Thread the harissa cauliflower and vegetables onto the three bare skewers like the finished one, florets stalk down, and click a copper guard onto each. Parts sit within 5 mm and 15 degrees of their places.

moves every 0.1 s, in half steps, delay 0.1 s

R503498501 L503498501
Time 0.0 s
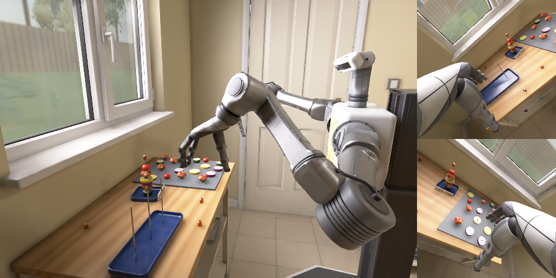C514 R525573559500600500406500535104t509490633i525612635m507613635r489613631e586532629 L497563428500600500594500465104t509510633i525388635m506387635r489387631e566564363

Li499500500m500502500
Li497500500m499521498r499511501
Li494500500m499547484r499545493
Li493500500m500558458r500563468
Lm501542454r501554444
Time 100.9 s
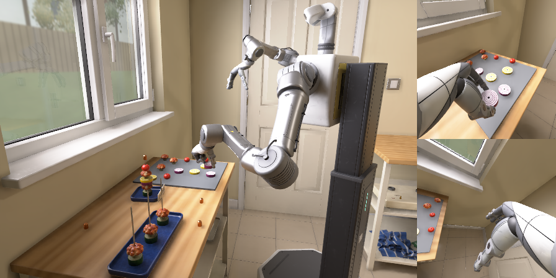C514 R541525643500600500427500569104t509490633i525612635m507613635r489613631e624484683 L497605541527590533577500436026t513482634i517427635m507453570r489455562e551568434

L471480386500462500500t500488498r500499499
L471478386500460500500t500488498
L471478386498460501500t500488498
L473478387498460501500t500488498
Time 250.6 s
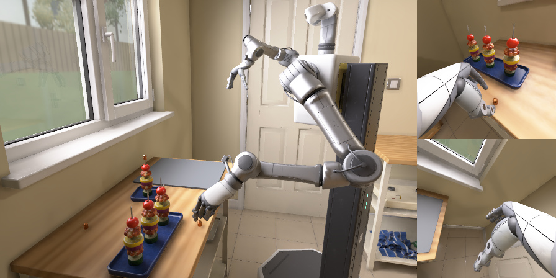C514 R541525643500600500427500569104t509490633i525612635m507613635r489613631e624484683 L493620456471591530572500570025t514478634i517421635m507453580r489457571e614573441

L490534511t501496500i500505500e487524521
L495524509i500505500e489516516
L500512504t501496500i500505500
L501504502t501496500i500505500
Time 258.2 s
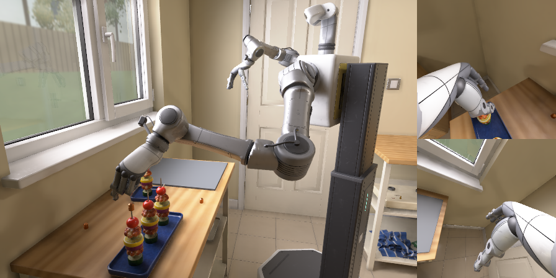C514 R541525643500600500428500569104t509490633i525612635m507613635r489613631e624484683 L438580420461591516537499593020t514475634i516424636m507453578r489456571e554557425

L429558562498488501500e421528558
L431560562500490500500e425528562
L432562563501492502500e427526566
L432564563501494502500
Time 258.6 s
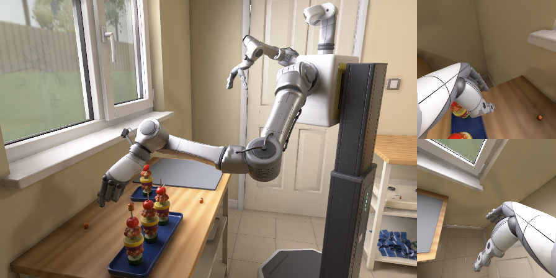C514 R540525643500600500427500569104t509490633i525612635m507613635r489613631e624484683 L423592432460591512528500596020t514475634i516424636m507453580r489456571e537563436

L433564561500494500500
L433566561500494500500
L437562559499492503500
L441558555499492503500
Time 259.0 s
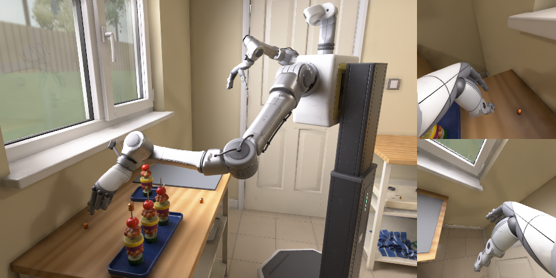C514 R540525643500600500428500569104t509490633i525612635m507613635r489613631e624484683 L408606445460591510524500597020t514475634i516424636m507453580r489456571e523567452

L454546545501492502500
L470530531
L485516515
L496506506
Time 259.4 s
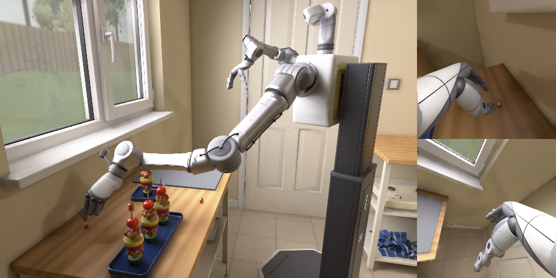C514 R540525643500600500427500569104t509490633i525612635m507613635r489613631e624484683 L398616454459591508519500598020t514475634i516424636m507453580r489456571e513568467

hold
hold
hold
L503498501500498500500
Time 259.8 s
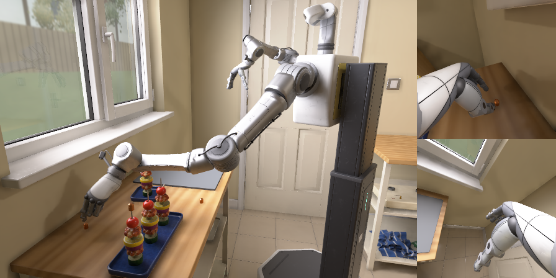C514 R541525643500600500428500569104t509490633i525612635m507613635r489613631e624484683 L397617455458591508519500598020t514475634i516424636m507453580r489456571e512568468

hold
L504496500
hold
hold
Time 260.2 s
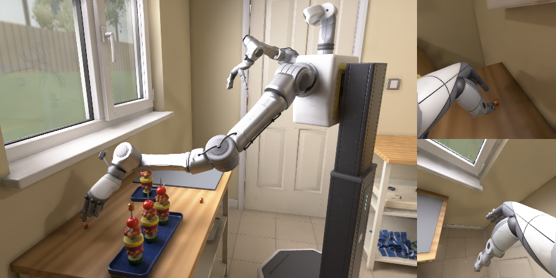C514 R540525643500600500428500569104t509490633i525612635m507613635r489613631e624484683 L397617455458591508518500598020t514475634i516424636m507453580r489456571e512568469

L495512502t501497500i500505499
L486530504t501495500i500507499
L482540504i500506500
L482540504t501496500i500504500
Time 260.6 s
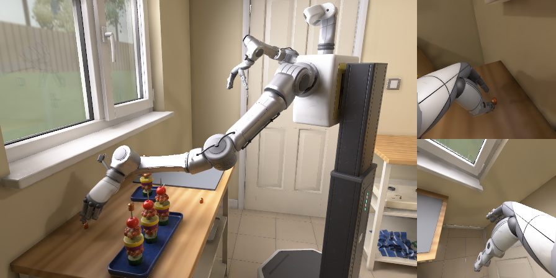C514 R541525643500600500428500569104t509490633i525612635m507613635r489613631e624484683 L395621456459591508518500598014t515471634i516429635m507453580r489456571e510568471

L486532502t500496500i500504500
L492522501i500505500
Lt501496500i501505500
L503500501t501496500i501505500
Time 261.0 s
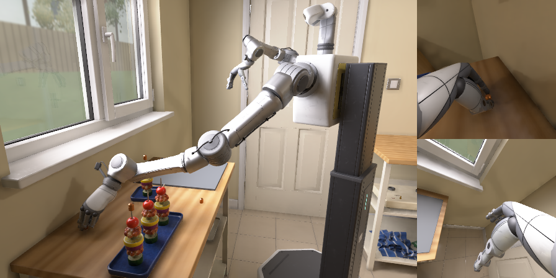C514 R540525643500600500427500569104t509490633i525612635m507613635r489613631e624484683 L392628456459591508518500598007t516467634i517434636m507453580r489456571e506567478

Lt501496500i501505500
Lt500501500i500503500
Lt500497499i500504499
Lt501492498i501508497m500500497r500500498
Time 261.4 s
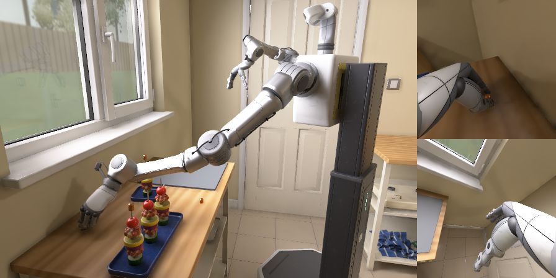C514 R541525643500600500427500569104t509490633i525612635m507613635r489613631e624484683 L392628456458591508518500598004t516466634i517438636m507453580r489456571e505566479

Lt501488497i502510496r500500497
L504494500t501488496m500500496r500500497
L506486499t501487497i501510497m500500497r500500497
L511472500t501488497i501510497m500500497r500500497
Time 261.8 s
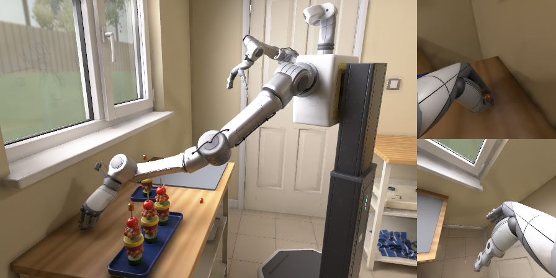C514 R540525643500600500427500569104t509490633i525612635m507613635r489613631e624484683 L392628456458591508518500598002t516464634i518439635m507453576r489456568e505567479

L521448497500502500500t501489497m500500497r500500497e520500456
L532426492500504500500t501490497i502511496m500500497r500500497
L551416486500508500500t501490497m500500497r500499497
L569416482500512500500t501489497m500500497r500499497
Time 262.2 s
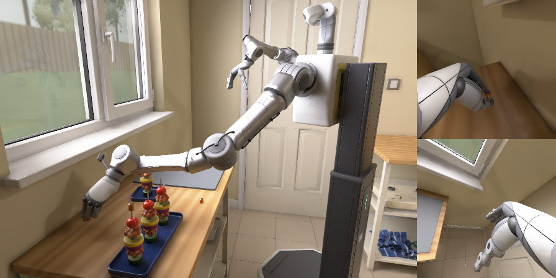C514 R540525643500600500427500569104t509490633i525612635m507613635r489613631e624484683 L396617455458591508519500598002t516463634i517439635m507452573r489456564e510567470

L581420479500516500500t501489496m500500497
L584424478500516500500t501489496m500500497r500499498e574494412
L588428476502516499500t501489496m500499497e572488417
L588428476502516499500t501489497r499499499e571484424
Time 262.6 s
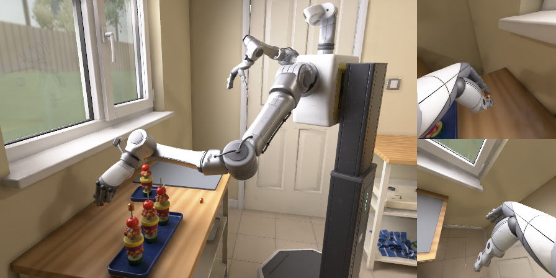C514 R541525643500600500427500569104t509490633i525612635m507613635r489613631e624484683 L412602451459590512529501596002t516464634i518439635m507452569r489455561e525568452

L588428476501516497500t501489497e570482431
L588430476499514498500t501489497e571480438
L590434477500514500500t501489497r500499500e573480443
L594440475500514500500t501489497e579480447
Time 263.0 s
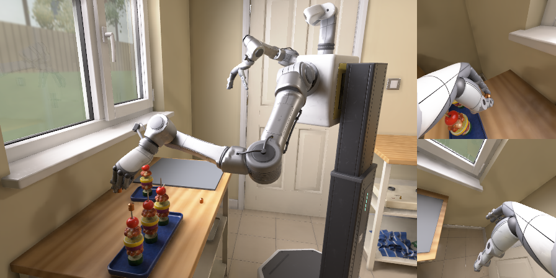C514 R541525643500600500427500569104t509490633i525612635m507613635r489613631e624484683 L429588446461590516539501592002t516464634i518439635m507451568r488454560e540565437

L600446473502516499500t501489497e587480450
L600456473501518497500t501489497e594480456
L596476474499520498500t501489497e600484464
L586494477500520500500t501489497e598488474
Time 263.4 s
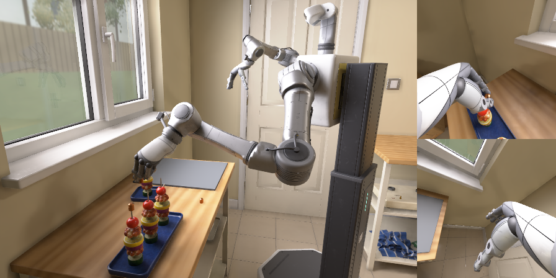C514 R541525643500600500427500569104t509490633i525612635m507613635r489613631e624484683 L449578441463591520549501587002t516464634i518439635m507451568r489453560e558561426

L562508483502516499500t501489497
L539512489502512499500t501488497
L517510494t501488497
Lt501489497
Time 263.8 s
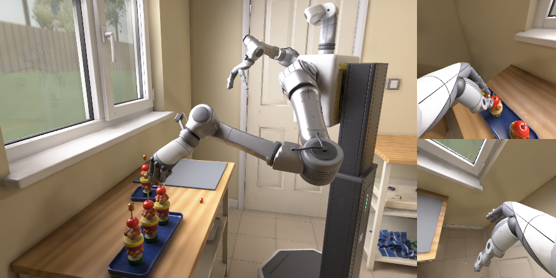C514 R541525643500600500428500569104t509490633i525612635m507613635r489613631e624484683 L460580438465591525558500581002t516464634i518439635m507451568r489453560e574560422

Lt501489497
Lt501489496
Lt501489496
Lt501489497
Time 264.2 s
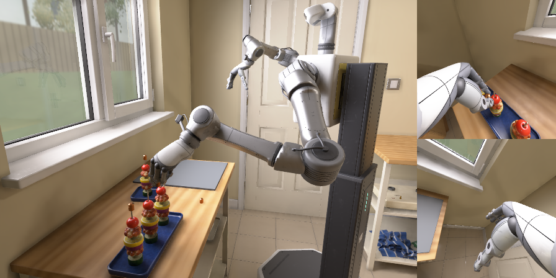C514 R540525643500600500427500569104t509490633i525612635m507613635r489613631e624484683 L460580438466591525558500581002t516464634i518439635m507451568r489453560e575560422

Lt501489497
Lt501489497
Lt501489497
L496498500t501489497
L488498499t501489497
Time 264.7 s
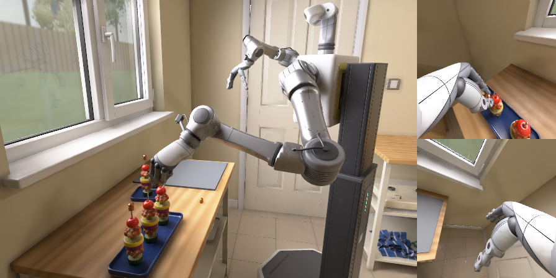C514 R540525643500600500427500569104t509490633i525612635m507613635r489613631e624484683 L460580438466591525558500581002t516464634i518439635m507451568r489453560e575560422

L478500499t501489497
L473500499t501489497
L472500497t501489497
L477500497t501488497
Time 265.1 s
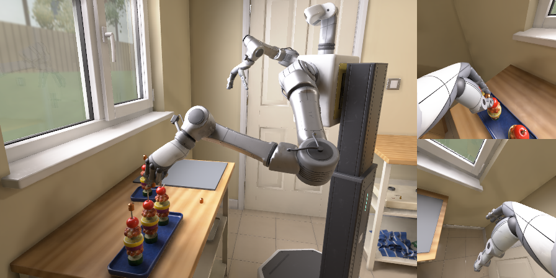C514 R541525643500600500428500569104t509490633i525612635m507613635r489613631e624484683 L456581438466591525558500581002t516464634i518439635m507451568r489453560e571560423

L488504499t501488497
L497508499t501489497
L502514499t501489496
L503518501t501489496
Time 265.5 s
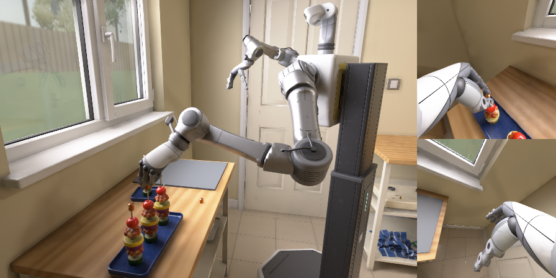C514 R540525643500600500427500569104t509490633i525612635m507613635r489613631e624484683 L452582437466591525558500581002t516464634i518439635m507451568r489453560e568560423

L503516501t501489496
L503510501t501489497
Lt501489497
Lt501489497
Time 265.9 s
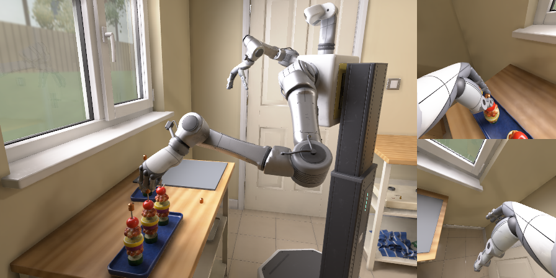C514 R540525643500600500427500569104t509490633i525612635m507613635r489613631e624484683 L452586437466591525558500581002t516464634i518439635m507451568r489453560e569562425

Lt501489497
Lt501489497
Lt500492498i501508498
L502498499t500497499i500503499
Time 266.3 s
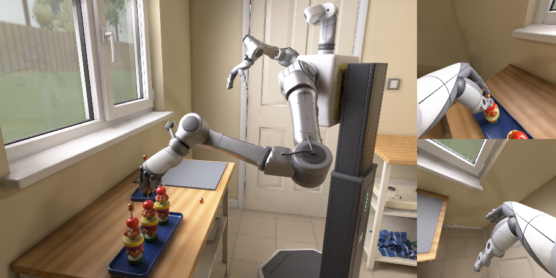C514 R541525643500600500427500569104t509490633i525612635m507613635r489613631e624484683 L452586437466591525558500581002t516464634i518439635m507451568r489453560e569562425

L502500499t500501500i500500499
Li500499500
Li500499500
Lt500501500i500499500
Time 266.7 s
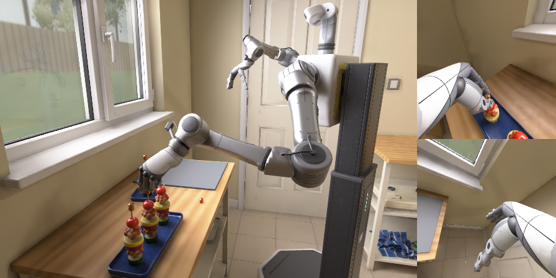C514 R541525643500600500427500569104t509490633i525612635m507613635r489613631e624484683 L452586437466591525558500581005t516465634i517437635m507451568r489453560e569562425

Lt500503500i500497500
Lt499507500i499491500m500501503r500501503
Lt498509500i499488500m500501505r500503506
Lm500501509r501503507
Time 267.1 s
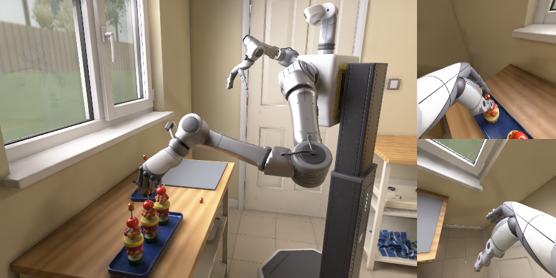C514 R541525643500600500427500569104t509490633i525612635m507613635r489613631e624484683 L452586437466591525558500581012t515470634i517432635m507452569r489454562e569562425

Lt500503500r501502507
Lm499499504
L504494500m499500502r500500503
L504484500m500500502e497488493
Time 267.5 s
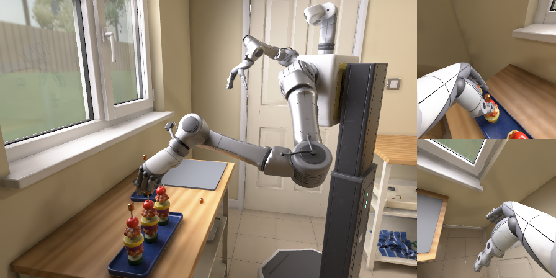C514 R541525643500600500427500569104t509490633i525612635m507613635r489613631e624484683 L452586437466591525558500581020t514475634i516424635m507452577r490457570e569562425

L502470504500502500500m500501503
L500446520500508500500m500500502
L498430540500516500500m500500502
L498428558498524501500
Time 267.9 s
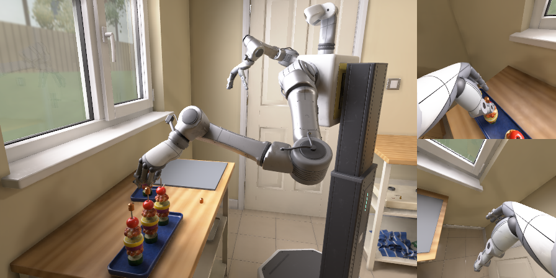C514 R541525643500600500427500569104t509490633i525612635m507613635r489613631e624484683 L452579440466591526561500579020t514475634i516424635m507453579r490456571e568559423

L501442565500530500500
L509468564500536500500e493472485
L520494563500538500500e509482487
L535522568500540500500
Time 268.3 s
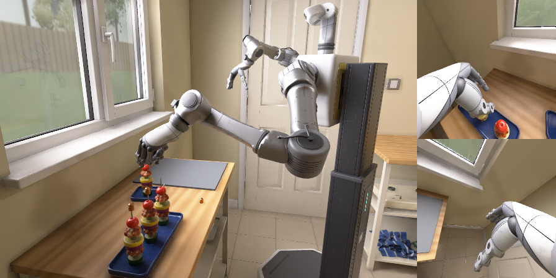C514 R540525643500600500428500569104t509490633i525612635m507613635r489613631e624484683 L452569453473591532577501564020t514475634i516424635m507453580r490456571e564553420

L547544571502540499500
L556560571503536501500
L560568570503532501500
L561574567502530499500
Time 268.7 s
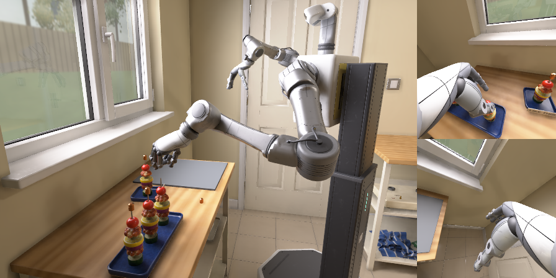C514 R541525643500600500428500569104t509490633i525612635m507613635r489613631e624484683 L462579467482591538591501542020t514475634i516424635m507453580r490456571e571555420

L562576564502526499500
L562578560500524500500
L562580560500522500500e547530523
L561580558502524499500
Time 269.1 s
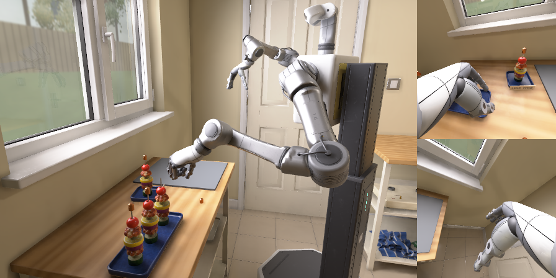C514 R541525643500600500428500569104t509490633i525612635m507613635r489613631e624484683 L474595480489591540597501525020t514475634i516424635m507453580r490456571e581562424

L560580556502528499500
L556576552502528499500
L550566548503526501500
L538548536500520500500
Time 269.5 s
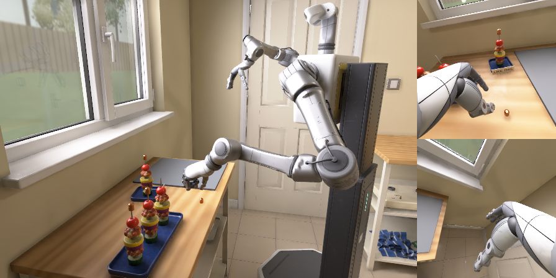C514 R541525643500600500427500569104t509490633i525612635m507613635r489613631e624484683 L486611492497591542600500507020t514475634i516424635m507453580r490456571e590566427

L525530522500512500500
L513512509
hold
hold
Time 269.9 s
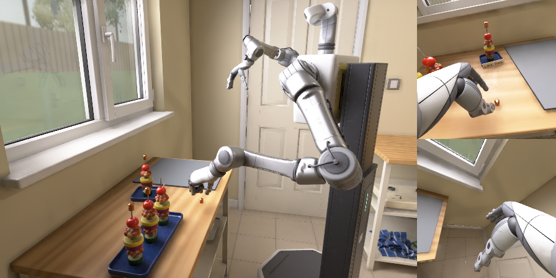C514 R541525643500600500427500569104t509490633i525612635m507613635r489613631e624484683 L491617496500591542600500499020t514475634i516424635m507453580r490456571e592568429

L502498499
L502498499500502500500
hold
L502498499500500500500
hold
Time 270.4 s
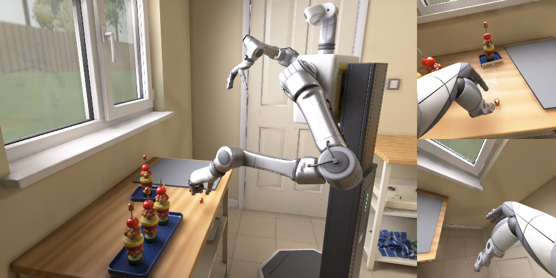C514 R541525643500600500427500569104t509490633i525612635m507613635r489613631e624484683 L491617496501591542600500499020t514475634i516424635m507453580r490456571e592567428

L503500501t500499500i500501500
L504514509t501495500i500504500
L503530516
L503542521t501496500i500505500
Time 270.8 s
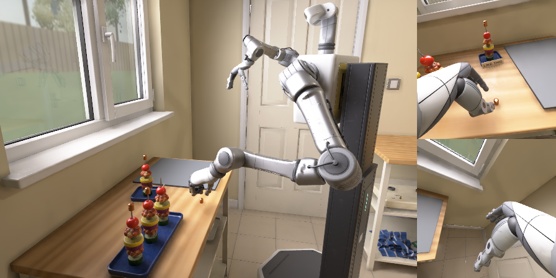C514 R541525643500600500427500569104t509490633i525612635m507613635r489613631e624484683 L491619497500591542600500499016t515472634i517426635m507453580r490456571e592568429

L503542521t501496500i500505500
L504534518i500505500
L501524513t500497500i500505500
L503512507t500497500i500505500
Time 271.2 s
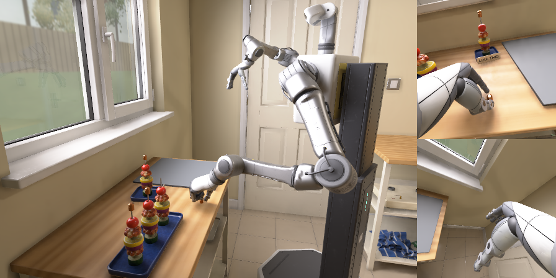C514 R540525643500600500427500569104t509490633i525612635m507613635r489613631e624484683 L491627501500591542600500499009t516467634i517432636m507453580r490456571e593574435

Lt500497500i500505500
Lt501496500i501505500
Lt501496500i501505500
Lt500498499i500503499
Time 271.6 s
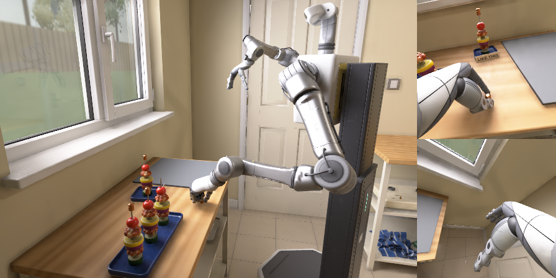C514 R541525643500600500427500569104t509490633i525612635m507613635r489613631e624484683 L491628501500591542600500499004t516465634i517437636m507453580r490456571e593575436

Lt501494498i501507497m500500498r500500499
Lt501490497i502511496m500500496r500500497
L502496499t500492498i501507498
L502486499t500495499i500503499m500500497r500500497
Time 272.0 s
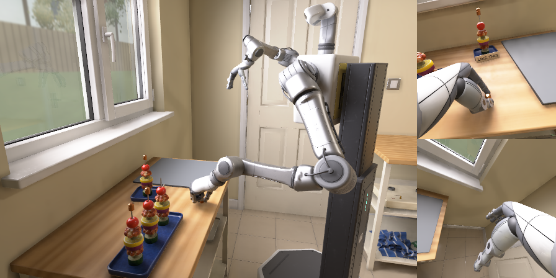C514 R541525643500600500428500569104t509490633i525612635m507613635r489613631e624484683 L491628501500591542600500499002t516464634i518439635m507453578r490456569e593575436

L501472497t500496499m500500497r500500497
L497448493500496500500m500500497r500500497
L493426484500492500500m500500497r500499498
L482418464500482500500
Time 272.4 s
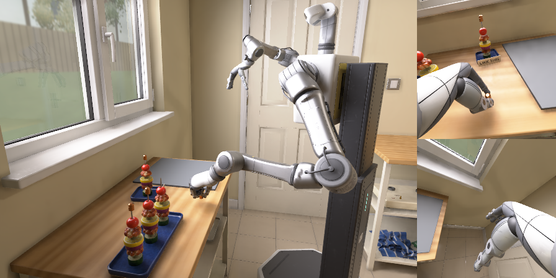C514 R541525643500600500427500569104t509490633i525612635m507613635r489613631e624484683 L490621500500591542600500501003t516464634i517438635m507453574r490456565e592574434

L471418445500472500500
L463422431500466500500i501505499m500500499r500499499
L460426426500464500500t500494498i501506498
L457430425500464500500t500493498i501507498m500499498r500499498e476490486
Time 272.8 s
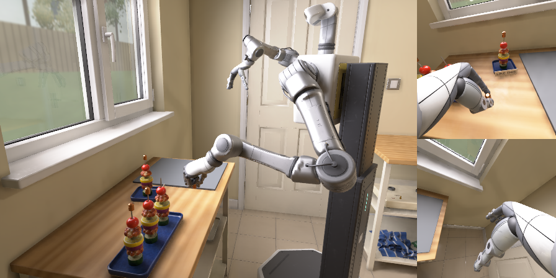C514 R541525643500600500427500569104t509490633i525612635m507613635r489613631e624484683 L483605489492591541598500520003t516464634i517438636m507453573r489455564e591571431

L457430423499462503500t501492498i501508497m500500497r499499498e470490487
L456430421498462501500t501491497i502509497m500500497r499499497
L457430423498460501500t501489497i502510497m500500497
L460436430500464500500t501489497m500499498
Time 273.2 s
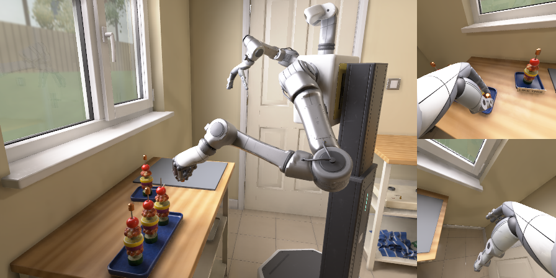C514 R541525643500600500427500569104t509490633i525612635m507613635r489613631e624484683 L474591473481591538589500545002t516464634i518438635m507452570r489454561e586568428

L465444437498468501500t501490497
L475458454498476501500t501491497i501510496
L484472470498484501500
L493484485
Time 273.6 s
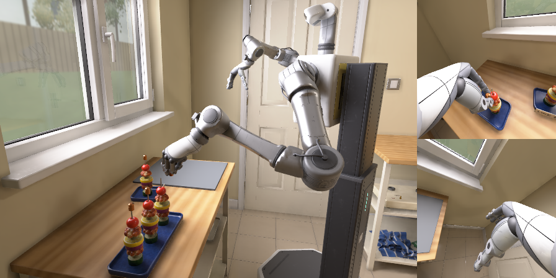C514 R540525643500600500427500569104t509490633i525612635m507613635r489613631e624484683 L466581461474591534579500562003t516464634i518438635m507451568r489454561e578566427

Lt501494498i501506498
Lt500496499i500503499m500500501
Lm500501502r500501502
Lm500501503
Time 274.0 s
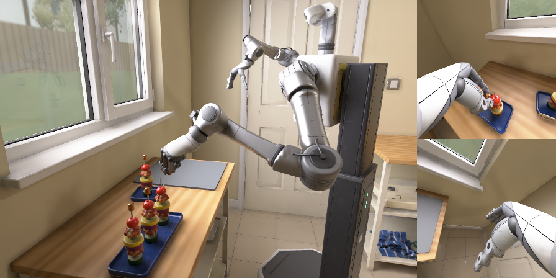C514 R541525643500600500427500569104t509490633i525612635m507613635r489613631e624484683 L466580460473591533578500563004t516464634i517438635m507451569r489454561e576566426

Lr501501502
hold
hold
L496498502
L490498502
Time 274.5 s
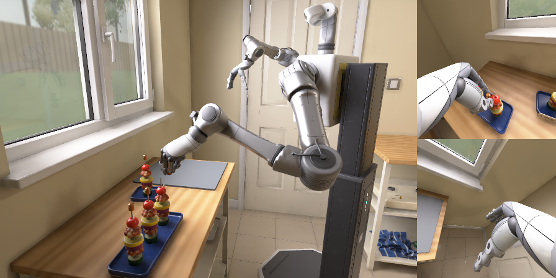C514 R541525643500600500427500569104t509490633i525612635m507613635r489613631e624484683 L466580460473591533578500563003t516464634i517437635m507452571r489455563e576566426

L480500505
L474500505
L474500505
L479502503
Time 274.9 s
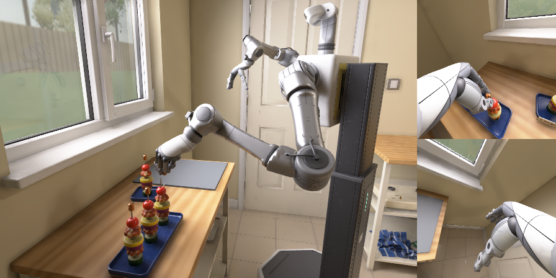C514 R540525643500600500427500569104t509490633i525612635m507613635r489613631e624484683 L461581461473591533578500563003t516464634i517437635m507452571r489455563e572566427

L490506502
L496508502
L502512499
L502516499e503504503
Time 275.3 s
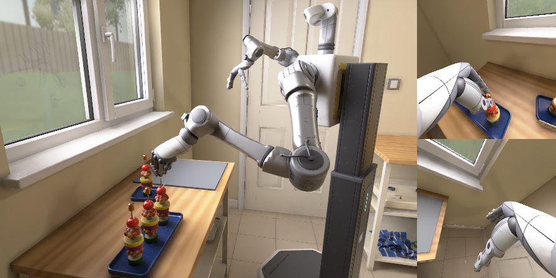C514 R541525643500600500427500569104t509490633i525612635m507613635r489613631e624484683 L458582462473591533578500563003t516464634i517437635m507452571r489455563e569567428

L503516501e503504503
L503512501e502504504
hold
hold
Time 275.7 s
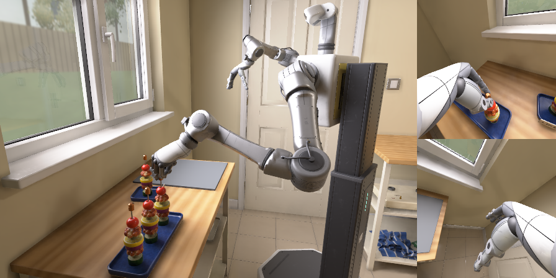C514 R540525643500600500428500569104t509490633i525612635m507613635r489613631e624484683 L458586462473591533578500563003t516464634i517437635m507452571r489455563e570568429

hold
L504498500t500498500i500503500
Lt500501500i500501500
Li500500499
